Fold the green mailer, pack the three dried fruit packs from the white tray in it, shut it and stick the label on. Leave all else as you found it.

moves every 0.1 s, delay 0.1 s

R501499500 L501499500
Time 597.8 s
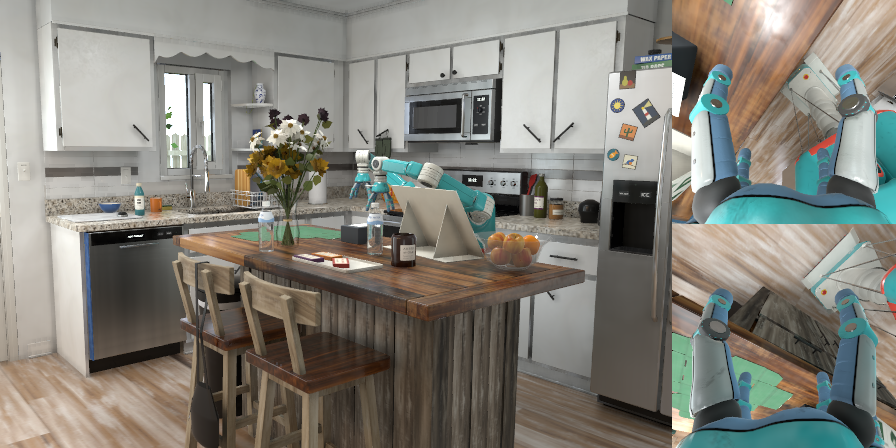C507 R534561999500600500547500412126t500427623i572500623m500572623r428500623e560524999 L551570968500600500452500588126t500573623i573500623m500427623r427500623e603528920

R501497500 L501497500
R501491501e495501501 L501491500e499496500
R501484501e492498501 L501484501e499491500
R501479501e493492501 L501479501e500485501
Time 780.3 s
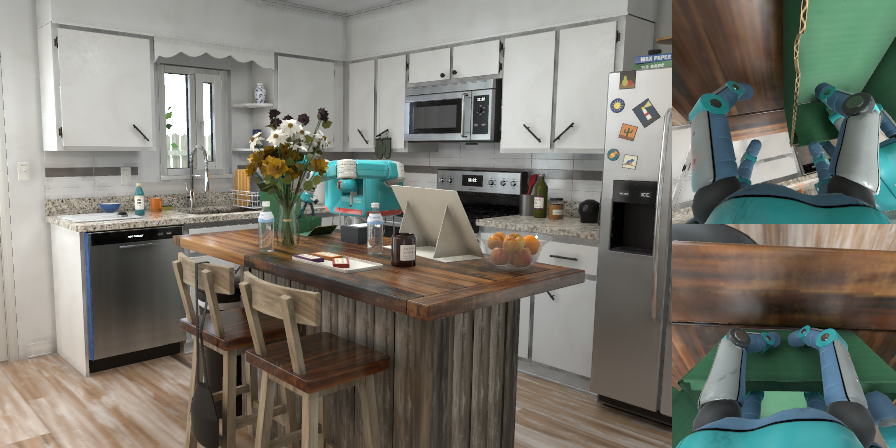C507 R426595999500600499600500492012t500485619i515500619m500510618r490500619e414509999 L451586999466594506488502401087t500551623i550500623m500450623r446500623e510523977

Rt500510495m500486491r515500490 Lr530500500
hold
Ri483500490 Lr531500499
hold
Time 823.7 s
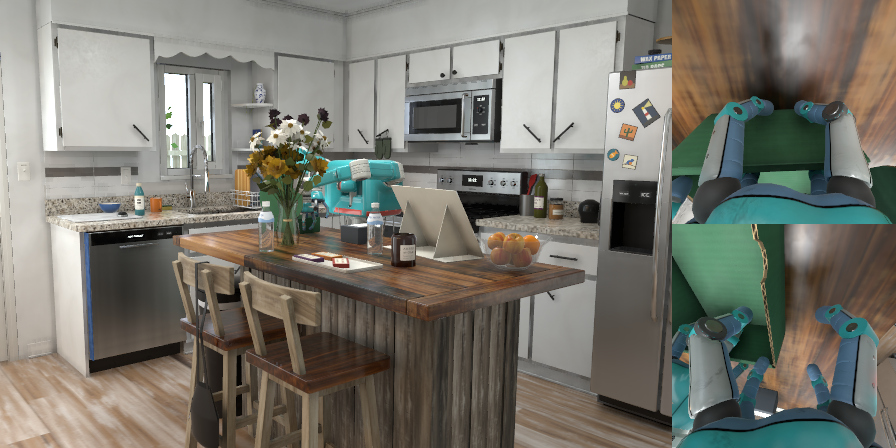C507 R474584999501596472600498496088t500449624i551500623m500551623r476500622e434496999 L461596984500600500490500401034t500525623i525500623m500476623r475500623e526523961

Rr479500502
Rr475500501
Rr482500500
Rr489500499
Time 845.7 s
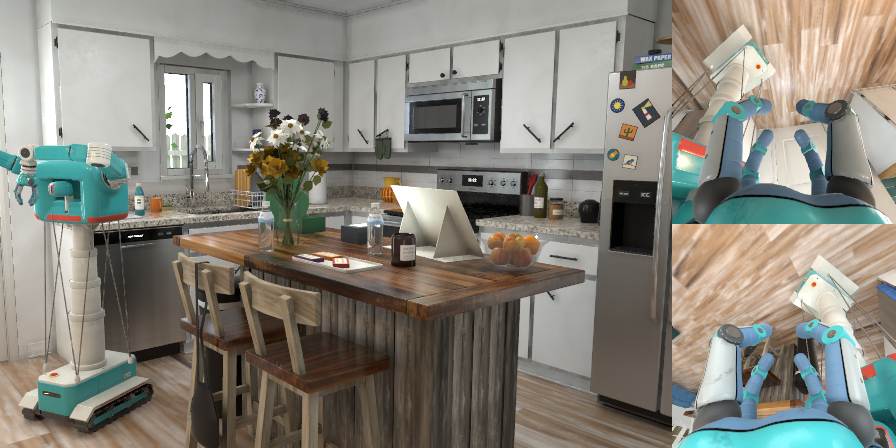C507 R114555897520598494553495585040t500473623i526500623m500527623r474500623e052495957 L172557875480598507490505401040t500527623i527500623m500473623r473500623e253506877

B575518555
B577520557
R501499500 B578521557
B579522557
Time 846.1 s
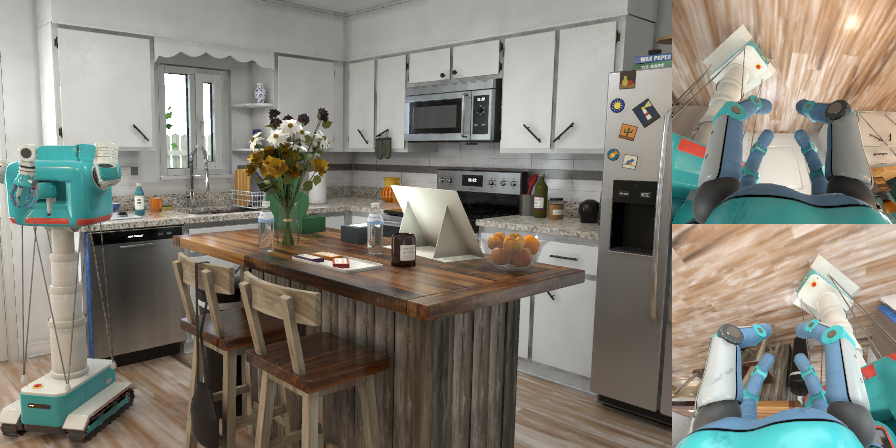C507 R124555858521598498535495594040t500473623i526500623m500527623r474500623e052495898 L185557849479598503510505401040t500527623i527500623m500473623r473500623e265506866

L501499500 B579524557
B579525557
B577526555
B576528554
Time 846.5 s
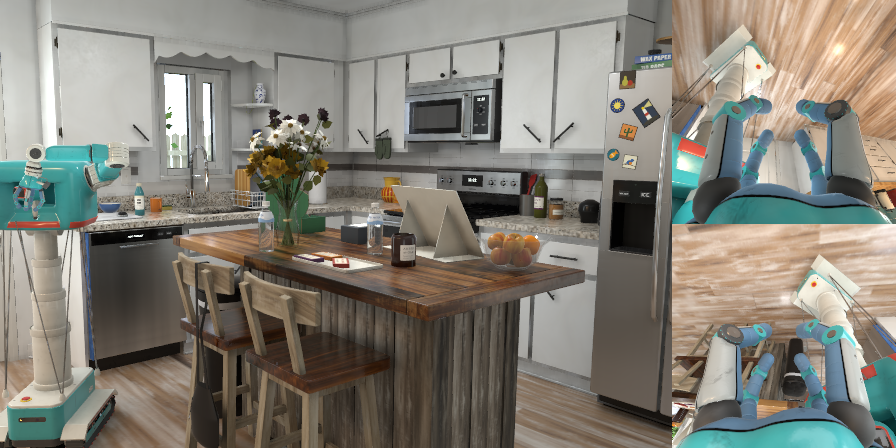C507 R144556816521598503512495599040t500473623i526500623m500527623r474500623e065495838 L206557821479598498533505406040t500527623i527500623m500473623r473500623e280506857

B574530552
B571531550
B568533548
B565534544
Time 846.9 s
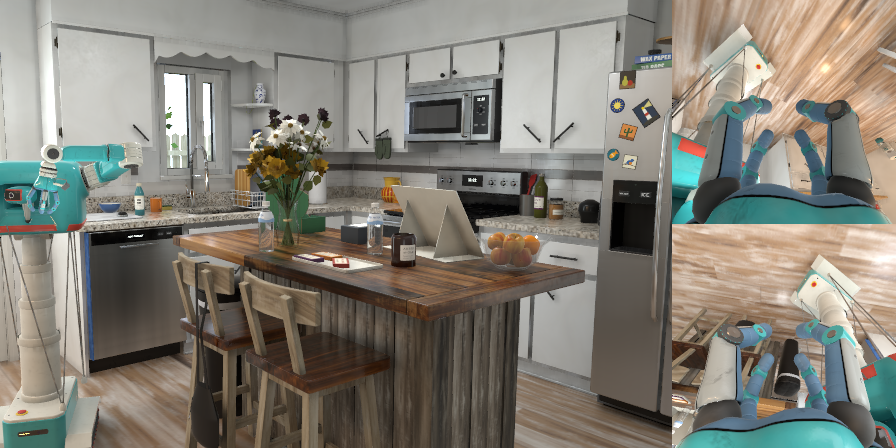C507 R176555778519598508488495599040t500473623i526500623m500527623r474500623e090495787 L234557798480598493555505416040t500527623i527500623m500473623r473500623e296506851

B562535540
B558536536
B553538532
L500498501 B548539528
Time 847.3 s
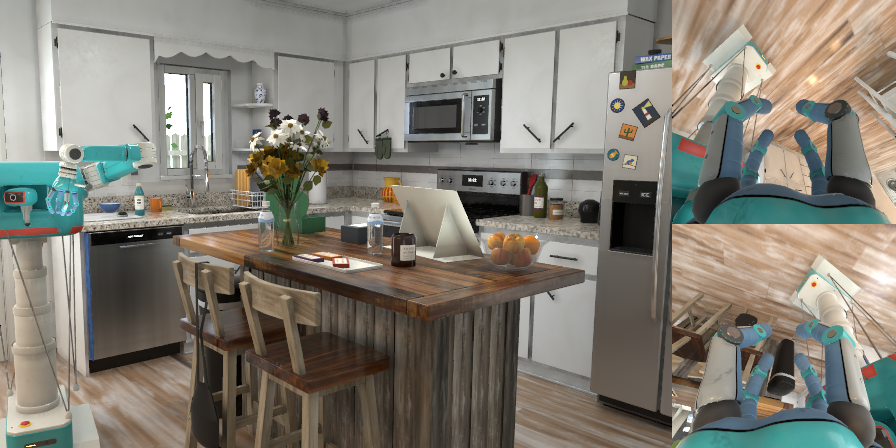C507 R200556758518598511473495596040t500473623i526500623m500527623r474500623e118495748 L255557787481598490567505426040t500527623i527500623m500473623r473500623e309506849

B544540523
B539541519
B533542514
B527543508
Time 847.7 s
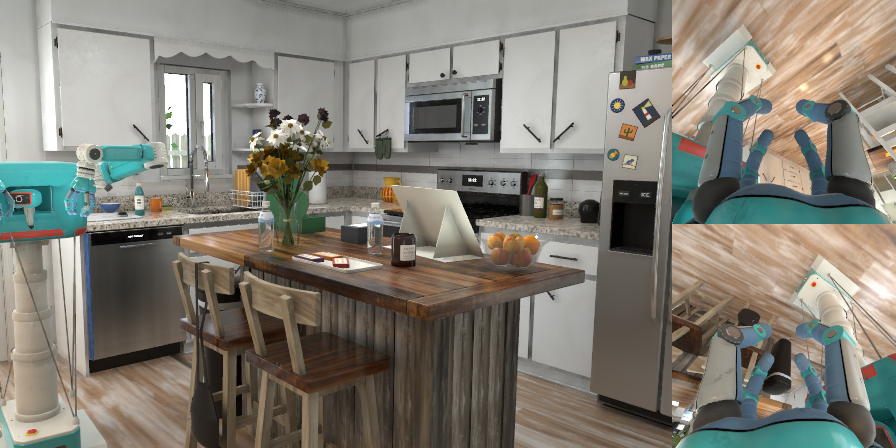C507 R223556744516598513461495592040t500473623i526500623m500527623r474500623e142495724 L273557780483598488576505435040t500527623i527500623m500473623r473500623e319506848

B522544502
L498498502 B516545497
R498498502 B510546492
B505547486
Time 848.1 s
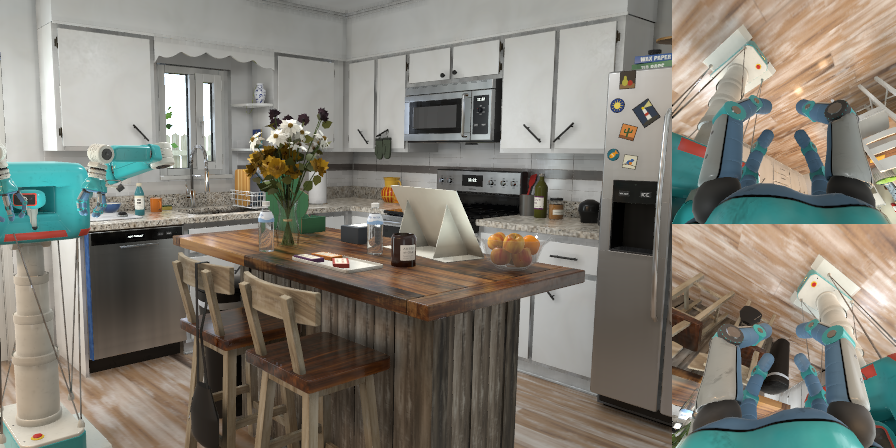C507 R233556739515598514455495589040t500473623i526500623m500527623r474500623e155495714 L282557777483598487579505440040t500527623i527500623m500473623r473500623e324506848

B502547481
B507547481
B517546491
B530545486
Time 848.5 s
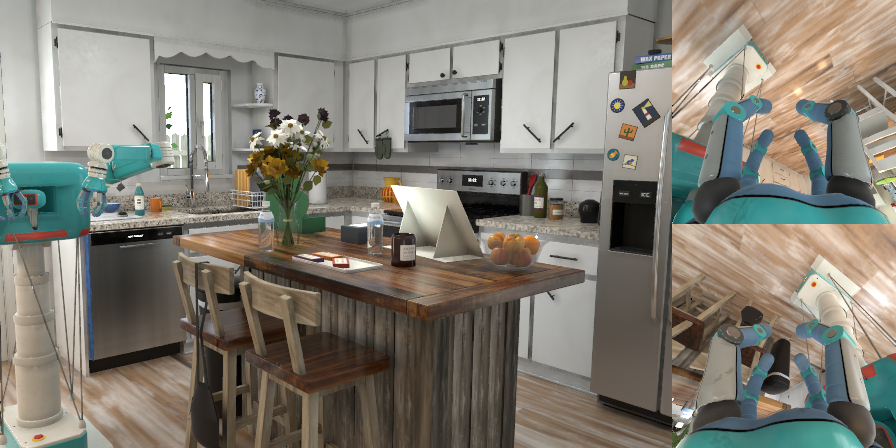C507 R237555736516598513455495589040t500473623i526500623m500527623r474500623e158495711 L286556774484598486580505440040t500527623i527500623m500473623r473500623e327506845

B541544481
B550543479
B557542479
B562541478
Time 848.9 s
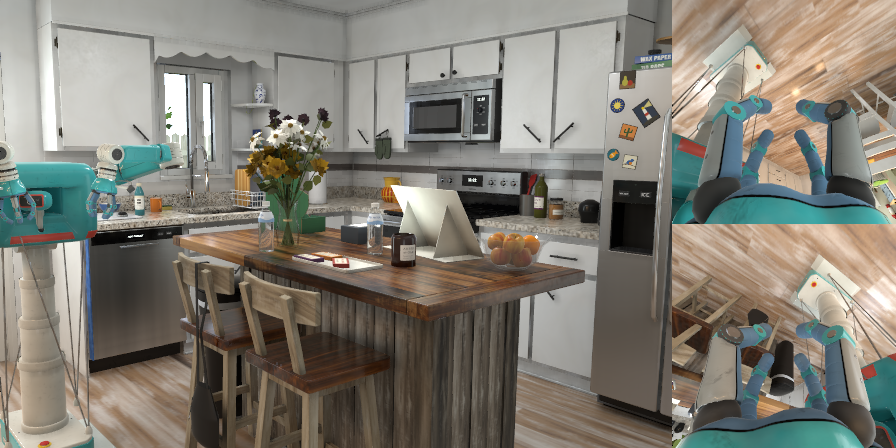C507 R253555718516598514455495589040t500473623i526500623m500527623r474500623e172495695 L301557757484598487580505440040t500527623i527500623m500473623r473500623e341506830

L500499500 B565540478
B566538478
R499499500 B564537478
B560537478
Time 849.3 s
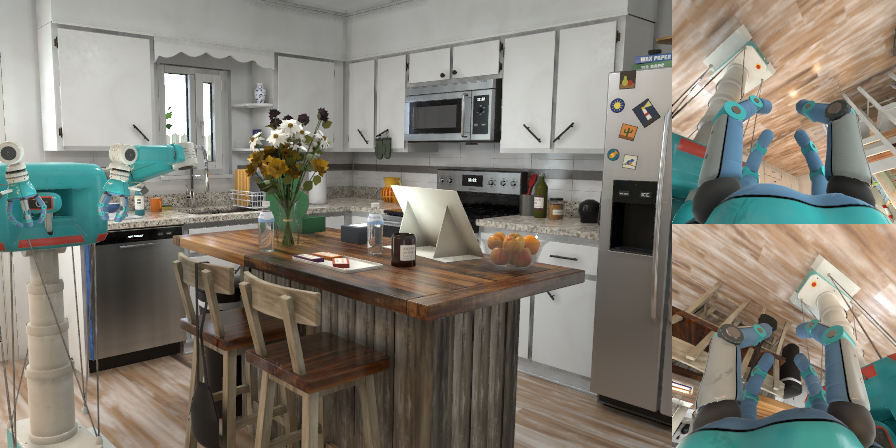C507 R271556697515598514454495589040t500473623i526500623m500527623r474500623e190495674 L320557735484598487580505440040t500527623i527500623m500473623r473500623e359506809

B554536478
B546535477
B536535477
L498498502 B525534477
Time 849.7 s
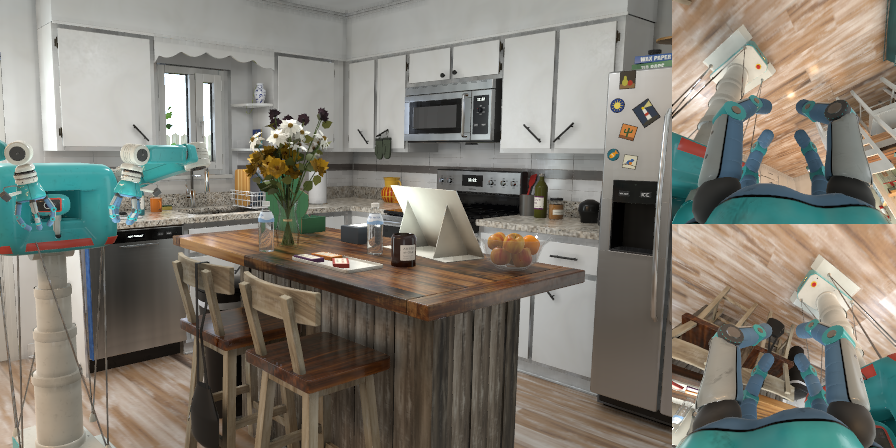C507 R282556684515598514454494589040t500473623i526500623m500527623r474500623e204495659 L331557723484598487580506440040t500527623i527500623m500473623r473500623e372506795

B513534476
hold
hold
hold
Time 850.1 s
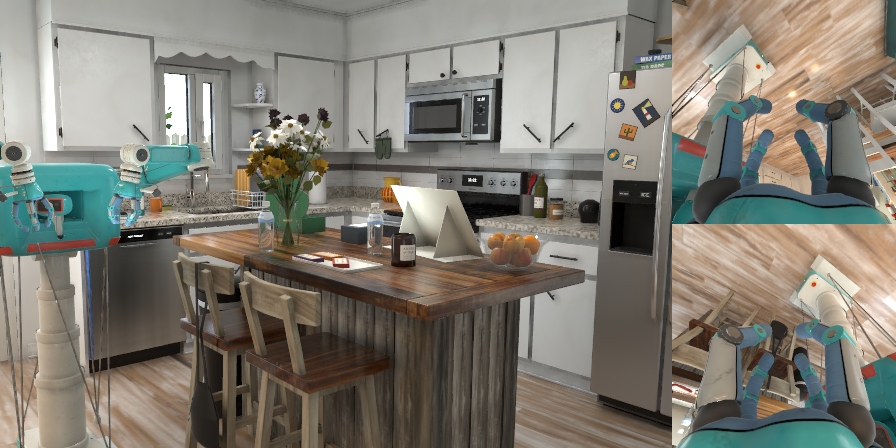C507 R280555681516598513458495591040t500473623i526500623m500527623r474500623e201495659 L329557718483598488577505437040t500527623i527500623m500473623r473500623e374506787

hold
hold
hold
hold
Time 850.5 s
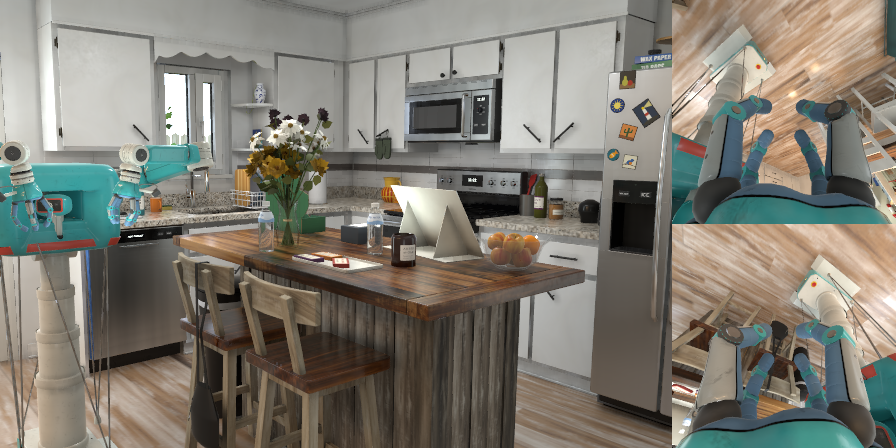C507 R280556681516598513458495591040t500473623i526500623m500527623r474500623e201495659 L330557717483598488577505437040t500527623i527500623m500473623r473500623e374506787

hold
hold
B500500500
B503500500
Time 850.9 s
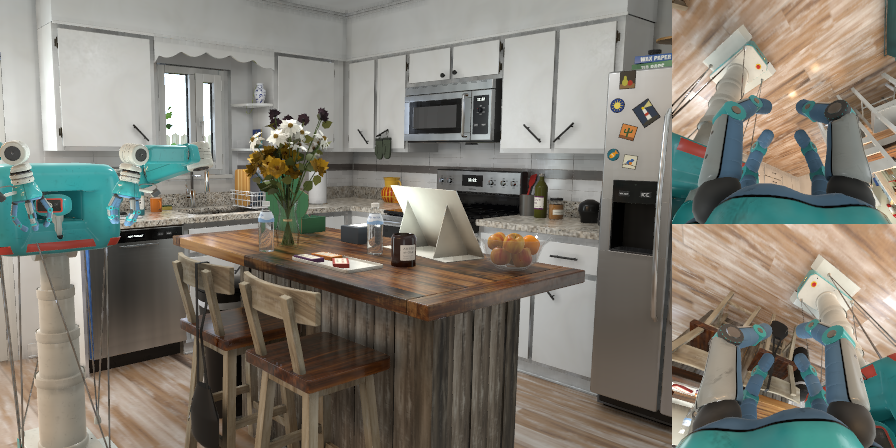C507 R280555681516598513458495591040t500473623i526500623m500527623r474500623e201495659 L330557717483598488577505437040t500527623i527500623m500473623r473500623e374506787

B511500502
B521500502
B531500497
B540500497
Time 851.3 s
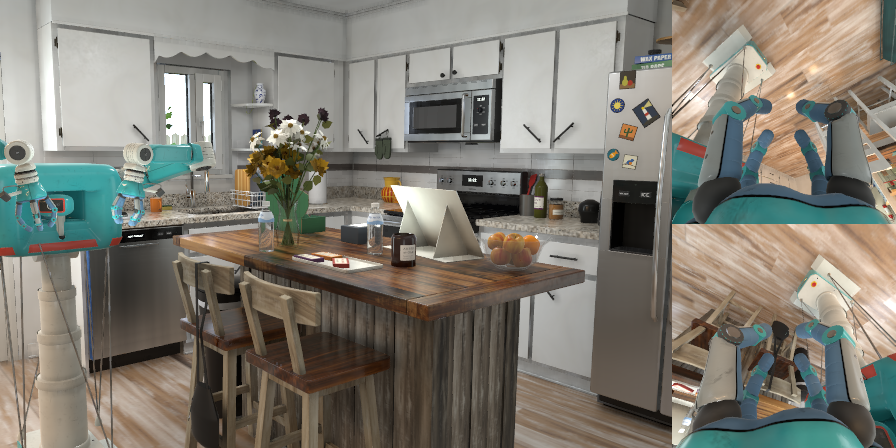C507 R288555675516598513456495590040t500473623i526500623m500527623r474500623e209495651 L337557713484598487579505439040t500527623i527500623m500473623r473500623e380506782

B548500500
B555500500
B561500501
B565500502
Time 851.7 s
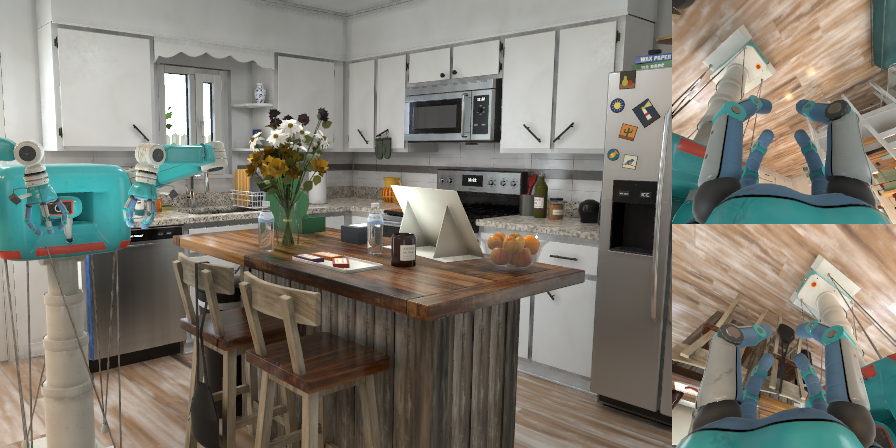C507 R307555655516598514454495589040t500473623i526500623m500527623r474500623e226495632 L355557694484598487580505440040t500527623i527500623m500473623r473500623e395506767

B568500503
B568500503
B567500503
B564500501
